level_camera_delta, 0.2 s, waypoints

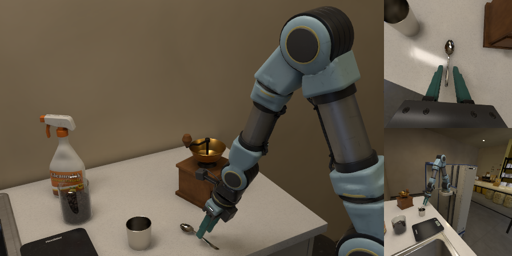R 36 715 914, -30 91 28, 69 1 72, 25. Camera 752, 0 42 91, 100 0 0

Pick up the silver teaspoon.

R500517499500500500500
